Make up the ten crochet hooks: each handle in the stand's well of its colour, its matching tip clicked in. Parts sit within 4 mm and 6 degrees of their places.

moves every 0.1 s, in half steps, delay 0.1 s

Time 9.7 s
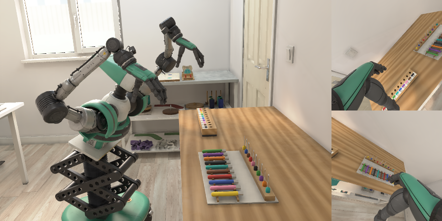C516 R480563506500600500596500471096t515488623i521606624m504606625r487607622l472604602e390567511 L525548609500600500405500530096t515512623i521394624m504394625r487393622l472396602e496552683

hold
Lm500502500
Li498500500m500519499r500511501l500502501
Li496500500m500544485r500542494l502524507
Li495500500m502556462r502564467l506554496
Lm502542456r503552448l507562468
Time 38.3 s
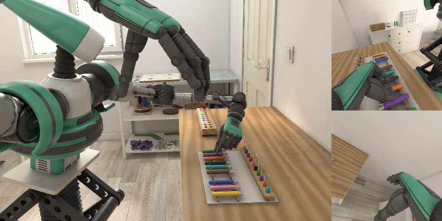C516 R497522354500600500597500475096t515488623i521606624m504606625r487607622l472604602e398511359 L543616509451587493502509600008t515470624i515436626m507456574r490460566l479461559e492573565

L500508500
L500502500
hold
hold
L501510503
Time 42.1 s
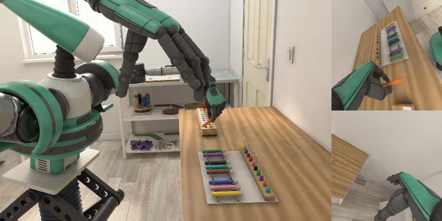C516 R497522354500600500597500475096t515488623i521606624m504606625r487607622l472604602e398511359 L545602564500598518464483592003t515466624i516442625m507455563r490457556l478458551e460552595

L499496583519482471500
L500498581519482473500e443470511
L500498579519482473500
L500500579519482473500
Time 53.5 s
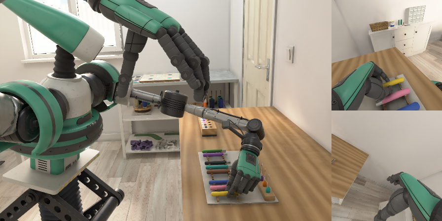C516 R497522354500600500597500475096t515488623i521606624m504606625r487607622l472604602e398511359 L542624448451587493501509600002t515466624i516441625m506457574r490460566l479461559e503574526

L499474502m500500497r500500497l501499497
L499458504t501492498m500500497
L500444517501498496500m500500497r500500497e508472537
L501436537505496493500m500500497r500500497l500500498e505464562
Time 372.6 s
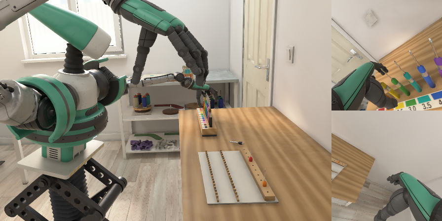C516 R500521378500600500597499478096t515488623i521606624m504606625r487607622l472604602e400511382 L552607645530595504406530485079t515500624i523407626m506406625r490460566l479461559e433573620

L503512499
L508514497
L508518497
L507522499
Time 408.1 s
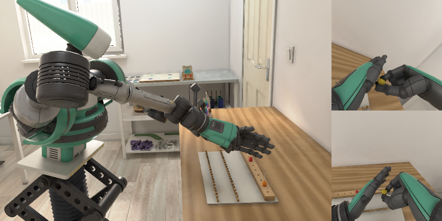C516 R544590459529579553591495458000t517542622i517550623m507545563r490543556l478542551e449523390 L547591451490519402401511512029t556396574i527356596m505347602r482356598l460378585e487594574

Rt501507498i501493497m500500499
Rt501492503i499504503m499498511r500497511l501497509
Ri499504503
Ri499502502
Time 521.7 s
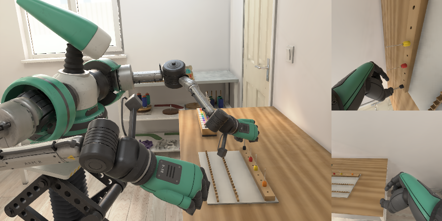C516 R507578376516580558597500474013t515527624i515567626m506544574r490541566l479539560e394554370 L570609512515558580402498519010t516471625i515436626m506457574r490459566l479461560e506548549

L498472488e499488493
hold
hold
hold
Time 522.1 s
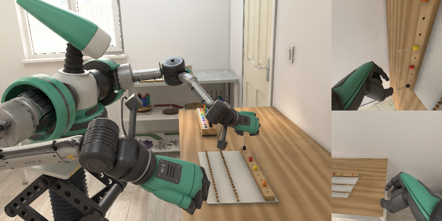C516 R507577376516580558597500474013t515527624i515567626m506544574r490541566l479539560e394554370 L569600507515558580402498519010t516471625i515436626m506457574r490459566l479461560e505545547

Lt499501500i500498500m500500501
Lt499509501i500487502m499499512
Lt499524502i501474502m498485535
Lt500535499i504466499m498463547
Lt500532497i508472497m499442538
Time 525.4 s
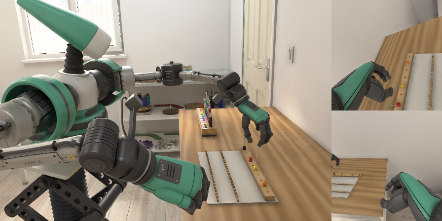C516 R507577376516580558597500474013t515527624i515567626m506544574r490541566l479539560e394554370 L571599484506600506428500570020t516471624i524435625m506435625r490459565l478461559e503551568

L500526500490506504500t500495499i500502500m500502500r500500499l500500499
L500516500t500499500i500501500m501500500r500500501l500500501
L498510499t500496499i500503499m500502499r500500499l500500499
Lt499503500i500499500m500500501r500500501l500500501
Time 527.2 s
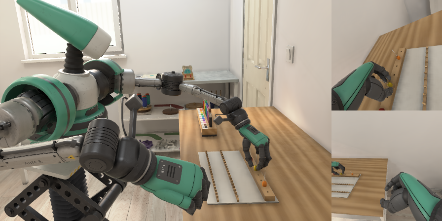C516 R507578376516580558597500474013t515527624i515567626m506544574r490541566l479539560e394554370 L571620483504600497431504572018t515470625i524436626m506436626r490460566l478461560e502562569

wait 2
L500500500
hold
Lt500497500i500504500m500504500
Lt500494500i500506500m500506500
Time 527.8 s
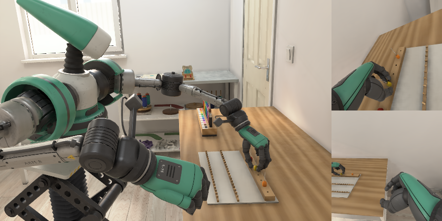C516 R507577376516580558597500474013t515527624i515567626m506544574r490541566l479539560e394554370 L571621483504600497431505572018t515470625i524437626m506437626r490460566l478461560e502563569

Li500506500m500506500
Lt500495500i500506500m500506500
Lt500495500i500506500m500506500
Lt500500499i500507499m500501499
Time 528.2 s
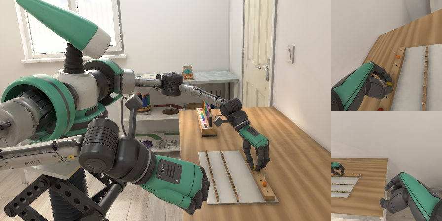C516 R507577376516580558597500474013t515527624i515567626m506544574r490541566l479539560e394554370 L571621483504600497431505572008t515465625i524443626m506442626r490460566l478461560e502563569

Lt500494498i499503499m500503498
Lt501487495i498505497m500506496r500500497l501500498
Lt502482494i498506497m500508496
Lt502486495i499506497m500507497r500500497l501500497
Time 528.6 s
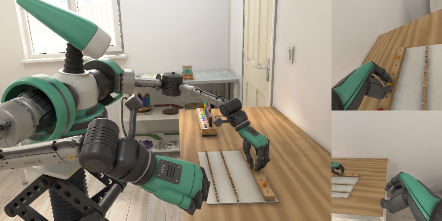C516 R507578376516580558597500474013t515527624i515567626m506544574r490541566l479539560e394554370 L571621483504600497431505572005t515464624i524445626m506444625r490460565l479461559e502563568

L500498500r500500497l501500497
L500492500m499507497r500500497
L500482500i498506498r500500497l500500498
L500468500t501486496r500500497l500500498
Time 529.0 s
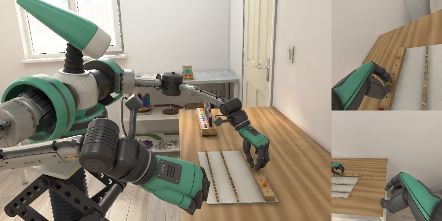C516 R507577376516580558597500474013t515527624i515567626m506544574r490541566l479539560e394554370 L571621483504600497431505572004t515464624i525445625m507444626r490460562l479461556e502562569

L500452500i498507498l500500498
L500428500m499508496r500499497l500499498
L499412504t501486495i498508497l500499498
L498410516500498500500t501485495e498458516
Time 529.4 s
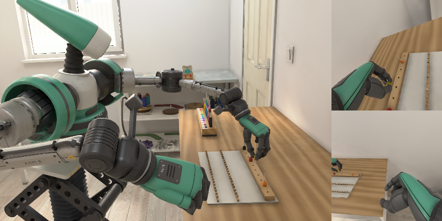C516 R507577376516580558597500474013t515527624i515567626m506544574r490541566l479539560e394554370 L571608483504600497431505572003t515463624i524445626m506444626r490460558l479460553e503559570

L495420535500494500500r500499499l500499499
L493432562500490500500l500499499
L488440584500486500500t502485494m500509496r500499499
L487452598500484500500t502483494i498508497r499499499l500499499
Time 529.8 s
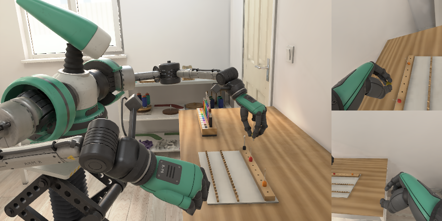C516 R507578376516580558597500474013t515527624i515567626m506544574r490541566l479539560e394554370 L570592492505600497427505568003t515463624i524445625m505444625r490459557l478459551e501552576

L486462604500484500500
L485472608499482502500r499498499e453490574
L485476608501480503500e452488567
L485478608502478501500e446492565
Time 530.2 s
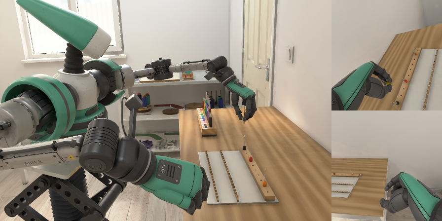C516 R507578376516580558597500474013t515527624i515567626m506544574r490541566l479539560e394554370 L567585514505600497419506558003t515462624i524445625m505444626r490457556l478458551e492549592

L485480608500478500500
L485480608499478502500
L485480608499478502500
L485480608500476500500
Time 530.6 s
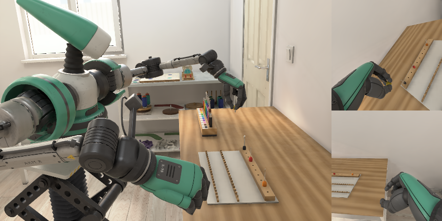C516 R507577376516580558597500474013t515527624i515567626m506544574r490541566l479539560e394554370 L563580537505600498411506544003t515462624i524445625m505444626r489457556l478458551e480548605

L485480608500476500500
L487482609501476503500
L485484608501476503500
L484488610500474500500
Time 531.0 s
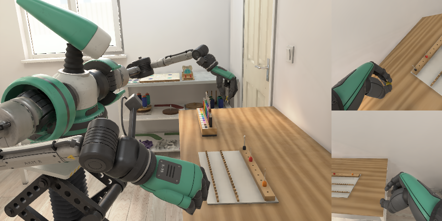C516 R507577376516580558597500474013t515527624i515567626m506544574r490541566l479539560e394554370 L560576560505600498404505528003t515462624i524445625m505444626r489457556l478458551e468549614

L484490610500474500500
L484494610500474500500
L487496609500476500500
L486500611500476500500
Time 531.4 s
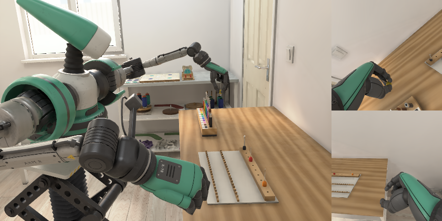C516 R507577376516580558597500474013t515527624i515567626m506544574r490541566l479539560e394554370 L557575584506600499401506509003t515462624i524445625m505444626r489457556l478458551e456550619

L484500610500476500500t501484494i497509496m500510495
L484498610500478500500e466506510
L484498610502478501500e473508509
L484500610502478501500e479506504
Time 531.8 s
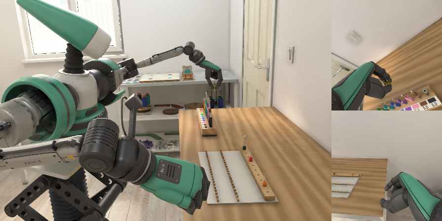C516 R507578376516580558597500474013t515527624i515567626m506544574r490541566l479539560e394554370 L554575607506600499400506492003t515463624i523445625m505444625r489457556l478458551e448550622

L485500608500480500500e481504503
L484504610500482500500
L485506608500482500500
L488516596500484500500
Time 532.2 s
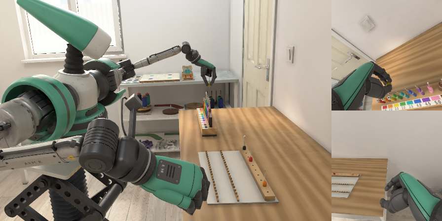C516 R507577376516580558597500474013t515527624i515567626m506544574r490541566l479539560e394554370 L550575631505600500403505478003t515463624i523445625m505444625r489457556l478458551e443552622

L490528580500488500500
L493546551503490499500
L497560525503492499500
L497566507
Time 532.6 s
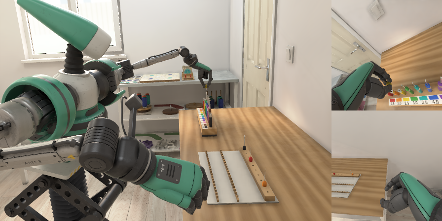C516 R507577376516580558597500474013t515527624i515567626m506544574r490541566l479539560e394554370 L548583645506600500405505469003t515463624i523445625m505444625r489457556l478458551e442552623

L499562502
L500546500
L500530500
L498518499
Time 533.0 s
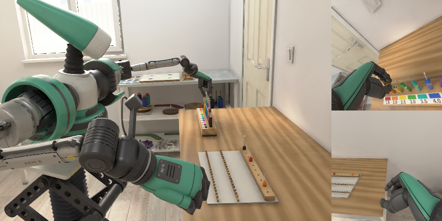C516 R507577376516580558597500474013t515527624i515567626m506544574r490541566l479539560e394554370 L548594646506600501405506469003t515463624i523445625m505444625r489457556l478458551e440552623

L499510497
hold
L500500500
hold
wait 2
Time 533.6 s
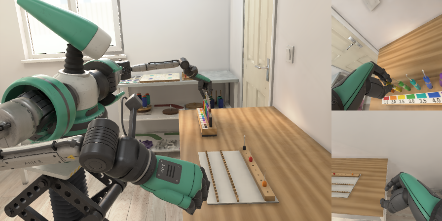C516 R507577376516580558597500474013t515527624i515567626m506544574r490541566l479539560e394554370 L548597646506600501405506468003t515463624i523445625m505444625r489457556l478458551e439552623

L499500497505498509500
L499500497511498515500t500484494
L501504498
L501508503
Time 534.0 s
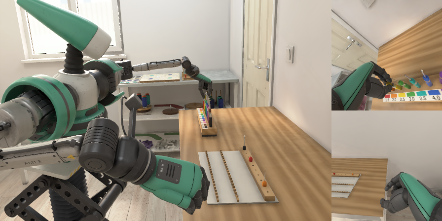C516 R507577376516580558597500474013t515527624i515567626m506544574r490541566l479539560e394554370 L548597645500600505405502468003t515463624i523445625m505444625r489457556l478458551e441552623

L499510502
L498508499
L498510499
L499512502501500503500
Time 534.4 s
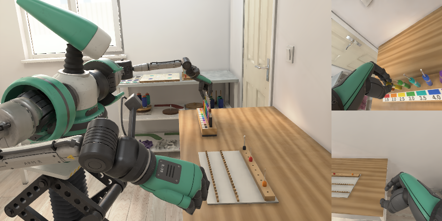C516 R507577376516580558597500474013t515527624i515567626m506544574r490541566l479539560e394554370 L548598645499600506405501468003t514463624i523445625m505444625r489457556l478458551e442551623

L499512502
hold
hold
hold
L504508500501500507500
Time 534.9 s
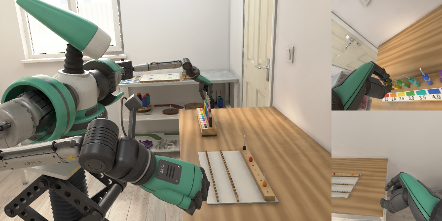C516 R507578376516580558597500474013t515527624i515567626m506544574r490541566l479539560e394554370 L548599646498600506405501468003t514463624i523445625m505444625r489457556l478458551e442551623

L508508497503500514500
L506508500494500510500
L502508505484500502500
L495510507485500490500
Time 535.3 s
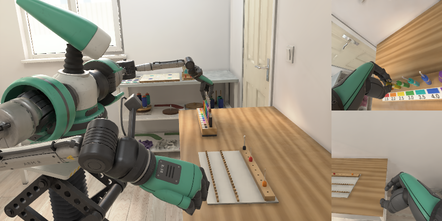C516 R507578376516580558597500474013t515527624i515567626m506544574r490541566l479539560e394554370 L549599645493600506405495468003t514463624i523446625m505444625r489457556l478458551e446551622

L492510503493500480500e460508508
L491510501507498481500
L495510496518498488500
L500510494519500501500
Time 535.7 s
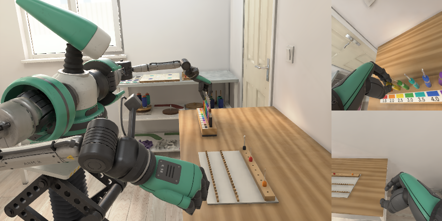C516 R507577376516580558597500474013t515527624i515567626m506544574r490541566l479539560e394554370 L548599645502600500405502468003t514463624i523446625m505444625r489457556l478458551e440552623

L504510495515500512500
L504510501501500513500
L502508505490500509500
L500508506490500504500
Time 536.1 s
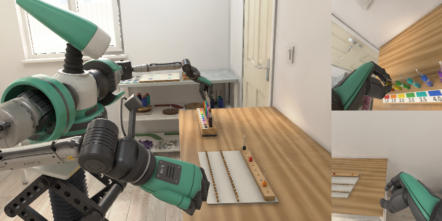C516 R507578376516580558597500474013t515527624i515567626m506544574r490541566l479539560e394554370 L549599645500599510405503468003t514463624i523446625m505444625r489457556l478458551e442552623

hold
Li499508497m500509496
hold
Lt501487496i499506498m500507497
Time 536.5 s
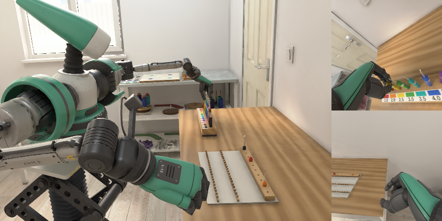C516 R507577376516580558597500474013t515527624i515567626m506544574r490541566l479539560e394554370 L548599645499600506405501468003t514463624i524446625m505444625r489457556l478458551e443552623

Lt500496499i499502499m500502499
Lt500501500i499499500m500499500
Lt500501500i499498500m500499500
Lt500502500i499498500m500498500
Lt500502500i500498500m500498500
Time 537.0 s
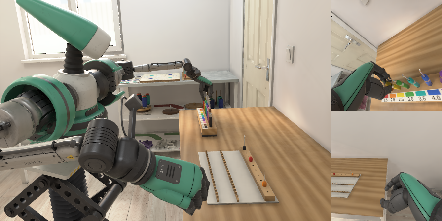C516 R507577376516580558597500474013t515527624i515567626m506544574r490541566l479539560e394554370 L548600645498600506405500468007t514465625i523444625m505443625r489457556l478458551e443552622

Lt500505500i500494500m500494500r500501501l500501501
Lt501507500i501491500m500492500r500501502l501503503
Lt501505500m501494500r500502506l501503504
Lr500501504l501501505
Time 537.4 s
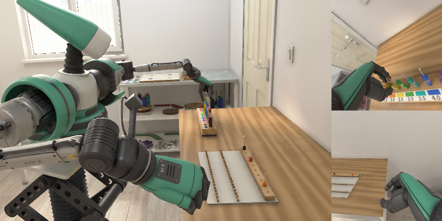C516 R507577376516580558597500474013t515527624i515567626m506544574r490541566l479539560e394554370 L548600645498600506405500468020t514471625i523437625m505436625r490458557l478460552e443552623

Li500499500r500501507l501500504
hold
L500496500r500501504l500500502
L500484500l500500502
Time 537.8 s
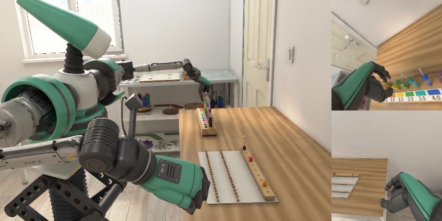C516 R507577376516580558597500474013t515527624i515567626m506544574r490541566l479539560e394554370 L548600645498600506405500468023t515472624i524434625m506434625r490459564l479461557e443552623

L500470500500502500500r500500501
L499456502498510499500
L499450502496520499500l501500501
L499452502494530500500
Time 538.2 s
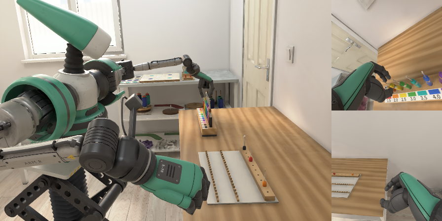C516 R507577376516580558597500474013t515527624i515567626m506544574r490541566l479539560e394554370 L548595645498600506404500471023t515472624i524434625m506434625r490460566l478461559e443552622

L499458504493536501500
L499462504493536501500
L499464502494530500500
L500476500496518499500
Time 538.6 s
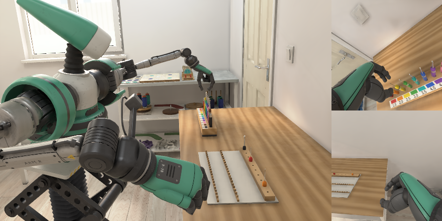C516 R507577376516580558597500474013t515527624i515567626m506544574r490541566l479539560e394554370 L548584646499600501400499497023t515472625i524434625m506434625r490459566l479461559e446551622

hold
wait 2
Lt500501500i500498501
Lt500509502i499488503m499508494
Lt500523502i497474502m499521476
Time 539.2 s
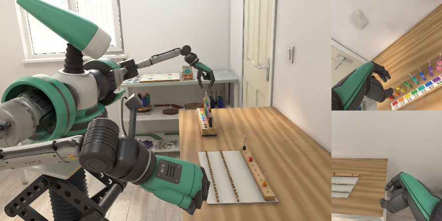C516 R507577376516580558597500474013t515527624i515567626m506544574r490541566l479539560e394554370 L548582646500600500400500502024t515473625i524433626m506435625r490459566l479461559e447551622

Lt500534499i494467498m500522459
Lt500531497i494472496m501512463
Li494484496m501501475
Li497494498m500500488
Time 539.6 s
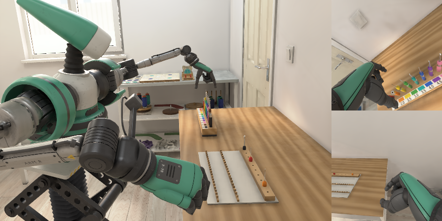C516 R507577376516580558597500474013t515527624i515567626m506544574r490541566l479539560e394554370 L548582646500600500400500502065t515508624i518397625m506457583r490459566l479461559e447551622

Lm500500494
hold
Lt500491501i499505501m500500499
Lt500485502i499510502
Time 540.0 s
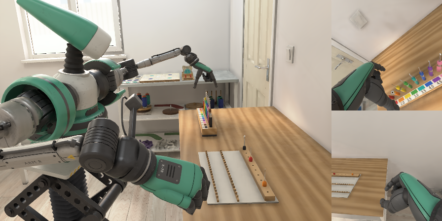C516 R507577376516580558597500474013t515527624i515567626m506544574r490541566l479539560e394554370 L548582646500600500400500502071t515512623i515395624m506456575r490459566l479461559e447551622

L500500500t500485501i500515502
Lt500488500i500514501
Lt500490500i500511500
Lt500488500i500510500
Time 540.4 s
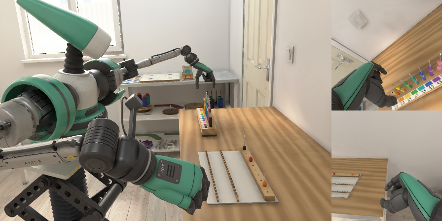C516 R507577376516580558597500474013t515527624i515567626m506544574r490541566l479539560e394554370 L548583646500600500400500502045t515494625i515411626m506457575r490459566l479461559e447551622

L500500500t500487500i500510500
Lt500490500i500511500
Lt500491500i500512500
Lt500492500i500513500
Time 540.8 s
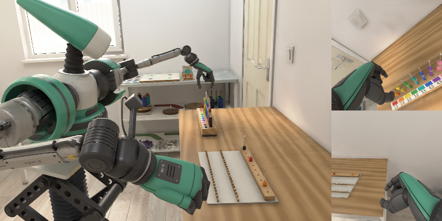C516 R507577376516580558597500474013t515527624i515567626m506544574r490541566l479539560e394554370 L548583646500600500400500502025t515481625i515424626m506457575r490459566l479461559e447551622

Lt500490500i500514500
Lt500490500i500507500
Lt500496500i500506500
Lt500496500
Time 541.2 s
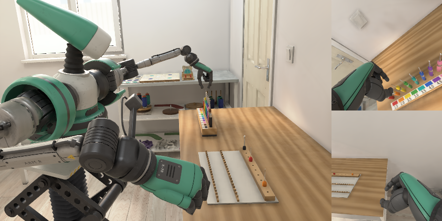C516 R507577376516580558597500474013t515527624i515567626m506544574r490541566l479539560e394554370 L548583646500600500400500502008t515470625i515437626m506457575r490459566l479461559e447551622

Lt500496498i501507498m500500499
Lt500498499i500501499m500499500
L499500502t500499500
L499502502
